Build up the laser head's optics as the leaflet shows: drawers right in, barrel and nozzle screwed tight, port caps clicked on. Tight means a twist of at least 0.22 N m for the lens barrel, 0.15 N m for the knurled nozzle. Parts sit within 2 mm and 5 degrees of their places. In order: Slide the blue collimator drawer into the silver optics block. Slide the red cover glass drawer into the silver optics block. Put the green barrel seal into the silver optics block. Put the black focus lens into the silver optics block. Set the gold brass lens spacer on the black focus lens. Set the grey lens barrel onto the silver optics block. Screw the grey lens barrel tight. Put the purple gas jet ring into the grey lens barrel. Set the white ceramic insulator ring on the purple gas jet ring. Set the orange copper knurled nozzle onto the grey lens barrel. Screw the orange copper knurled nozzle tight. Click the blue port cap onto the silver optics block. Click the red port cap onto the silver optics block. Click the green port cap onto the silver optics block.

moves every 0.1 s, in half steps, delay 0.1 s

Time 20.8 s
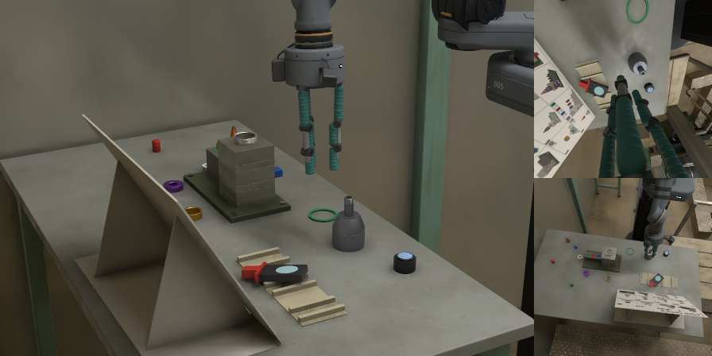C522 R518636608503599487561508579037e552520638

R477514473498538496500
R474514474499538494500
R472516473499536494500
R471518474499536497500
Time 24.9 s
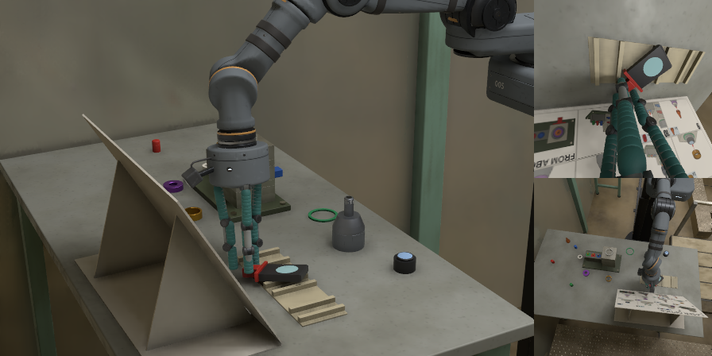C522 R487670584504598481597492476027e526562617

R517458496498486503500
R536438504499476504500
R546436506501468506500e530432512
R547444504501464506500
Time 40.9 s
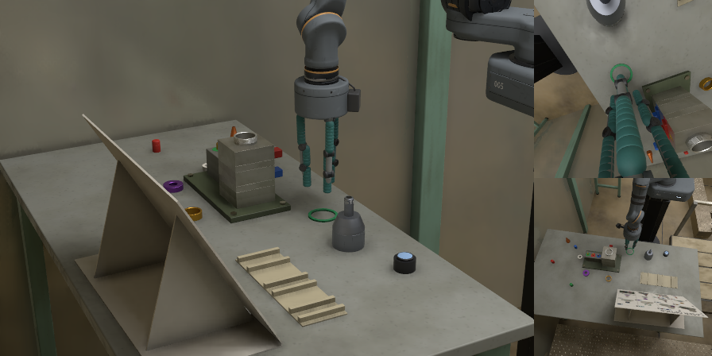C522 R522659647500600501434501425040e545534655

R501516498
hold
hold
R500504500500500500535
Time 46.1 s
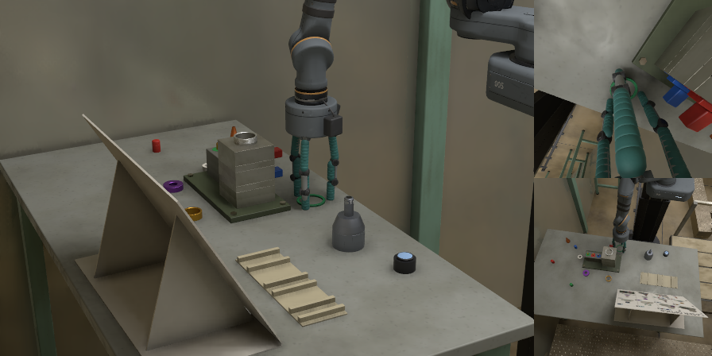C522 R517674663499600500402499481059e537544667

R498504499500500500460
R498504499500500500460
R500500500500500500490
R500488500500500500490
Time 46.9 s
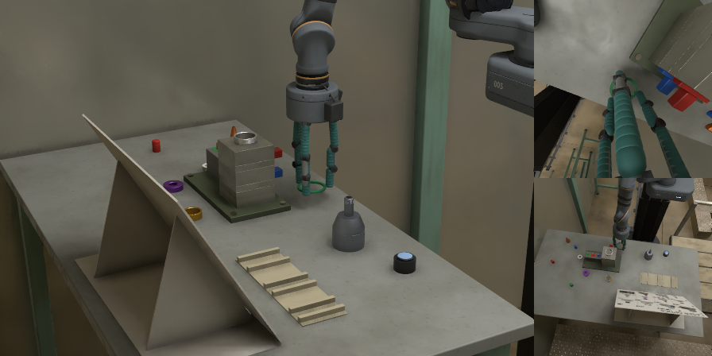C522 R518664663499600500401499485056e540538667

R496400499499526497500
R479406499501532498500
R462412499501534498500
R443426499501534498500
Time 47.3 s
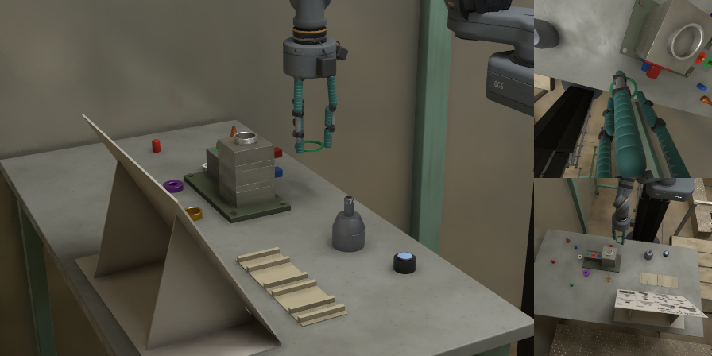C522 R515642663499600500400499506056e552523670

R427440498501536498500
R413460498500536500500
R403478499502534501500
R412502500502526501500
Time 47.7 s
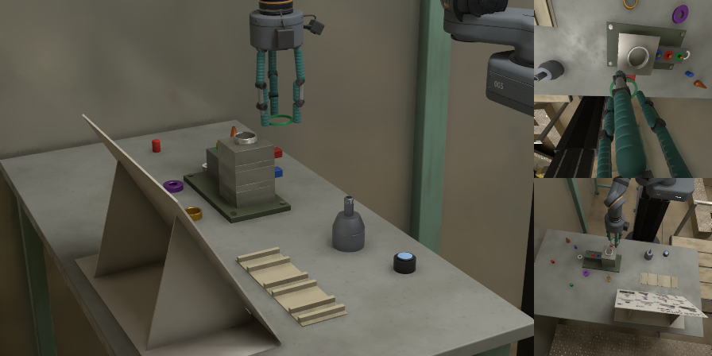C522 R499630663500600500405501532056e549523669

R429520499501518503500
R458526499501510503500
R481526500501504503500
R493516500
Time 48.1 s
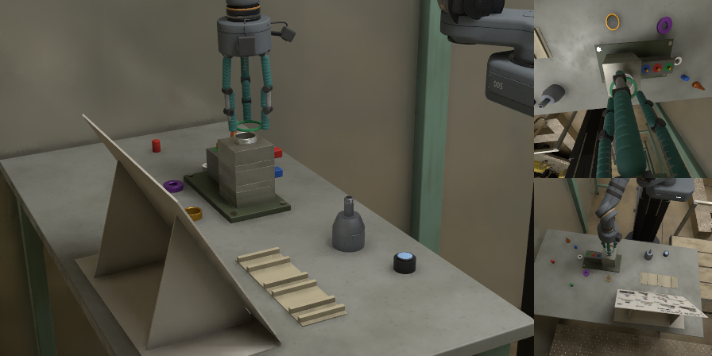C522 R487634662501600500410501543056e538532667

hold
hold
hold
R498508499499500502500
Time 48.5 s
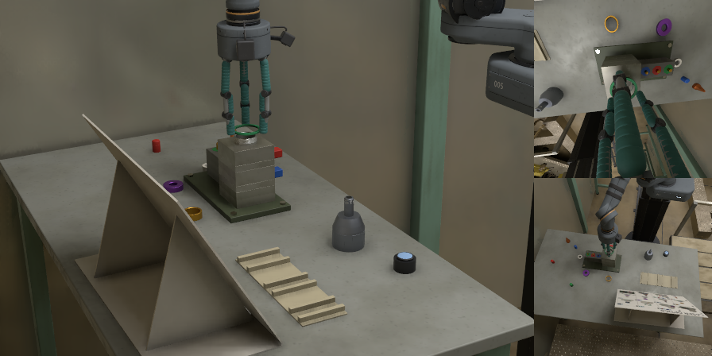C522 R486635663500600500410500544056e538533667

R497514498
R497514498
R498512499
R500516500
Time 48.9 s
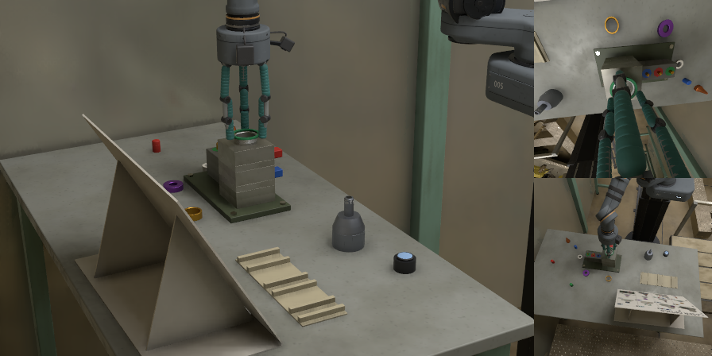C522 R485638662499600500410499544056e537534667

R500518500
R500514500
R500508500
R500504500
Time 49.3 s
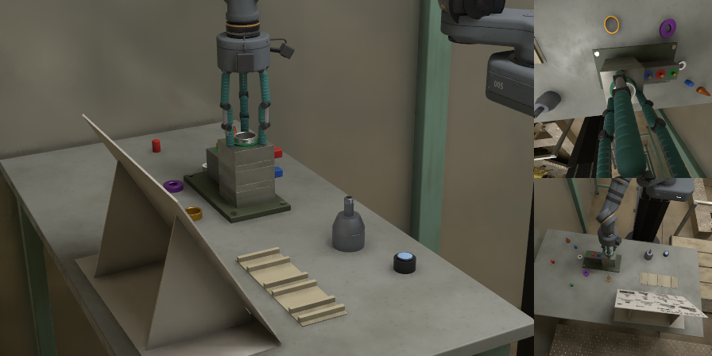C522 R485641662499600500410499544056e536535667

hold
hold
R500502500500500500510
R500502500500500500509
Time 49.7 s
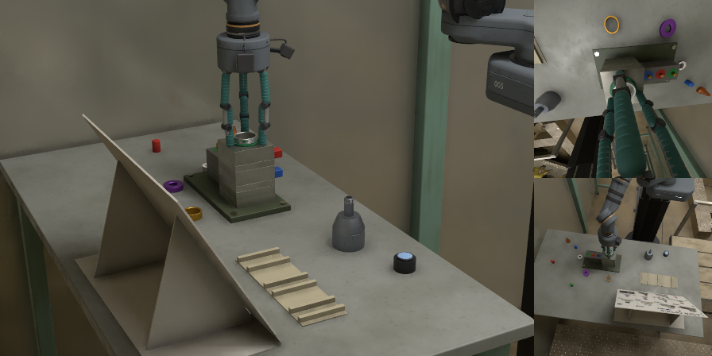C522 R485641662499600500410499543056e535535667

hold
hold
R500494500
R500478500
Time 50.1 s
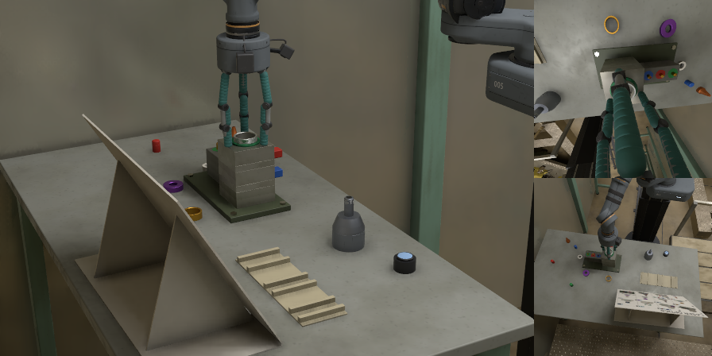C522 R486641662499600500410499543065e535535667

R502466497499502502500
R512464489500504500500
R528470471500510500500
R548482448500518500500e535472480
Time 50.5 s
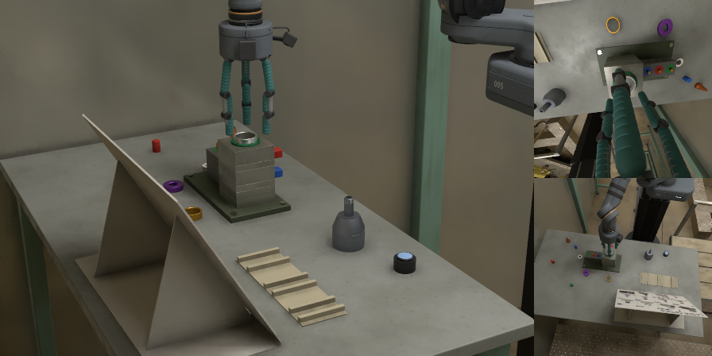C522 R487634660498600499411499546065e538532666

R564494432501524498500
R571504427499528497500
R573512424499528497500
R572516423501526498500
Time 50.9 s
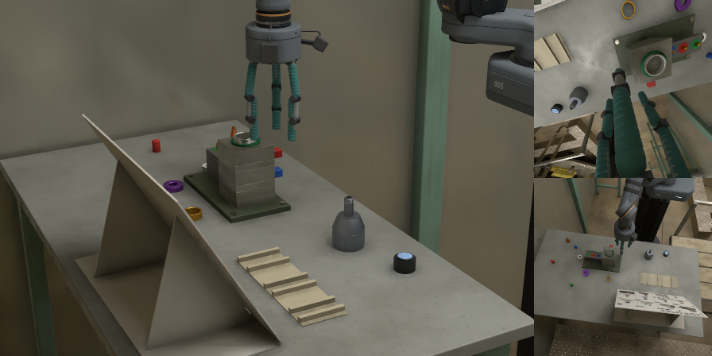C522 R499633647499600500420499560065e547525660

R571518424500526500500
R571520427498528499500
R571524427499528497500
R572526425499528497500
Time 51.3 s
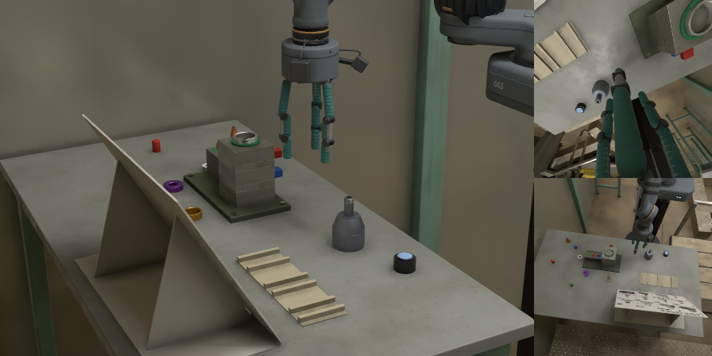C522 R517638629499600500436499577065e553521649

R571528424498526499500
R570530426498526499500
R570532426499526497500
R568534428501526498500
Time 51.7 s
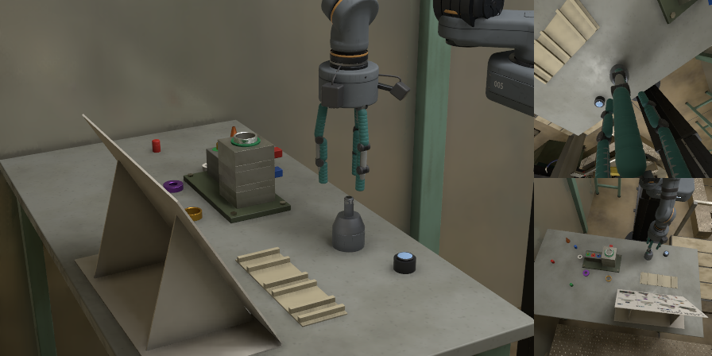C522 R533645612499600500453500588065e557522636

R567538429500526500500
R567542429498526499500
R561544435498524499500e523532436
R551550443498520499500
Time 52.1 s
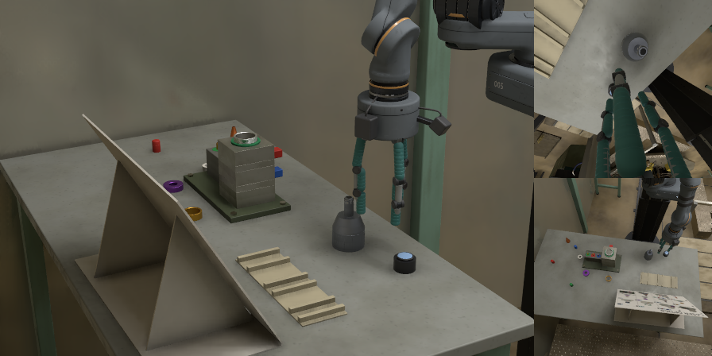C522 R546652598500600501469499595065e562526619

R539550458498516499500
R521540478
R506524494
R500510500
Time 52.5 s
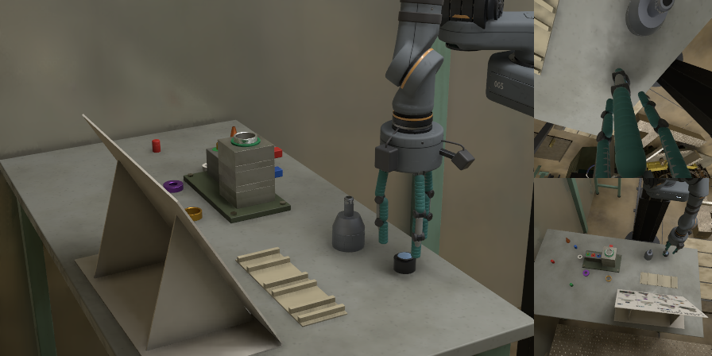C522 R555663588500600501480499598065e564534607

hold
hold
R497512501499502502490
R494524501
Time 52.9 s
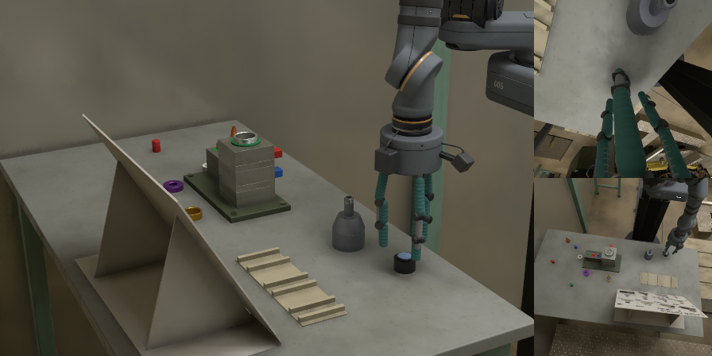C522 R555664588500600500480500598065e564535607

R496528499
R498526499
R500516500
hold
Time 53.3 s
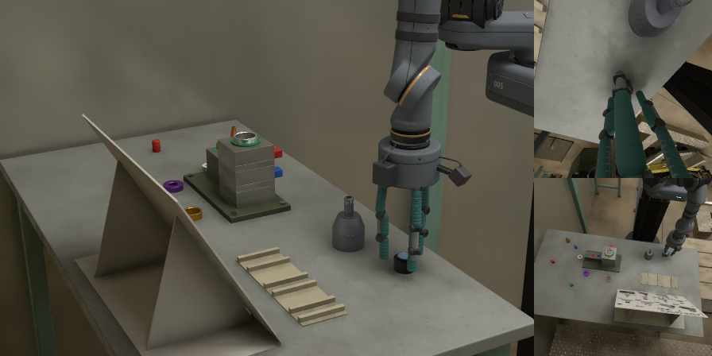C522 R554670588500600500481500598055e563540604

hold
R500500500500500500460
R500502500500500500460
R500500500500500500460
R500498500500500500460
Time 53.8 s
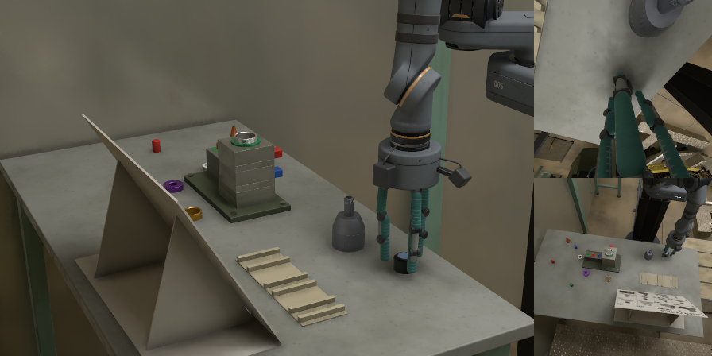C522 R554671588500600500481500598049e562540604

R500500500500500500460
hold
hold
R498496499
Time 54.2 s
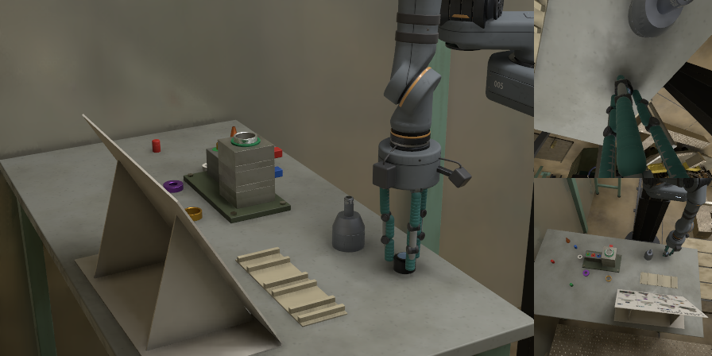C522 R554670588500600500481500598037e562540604

R497484501
R497468505500502500500
R486444517500510500500
R473424530500518500500
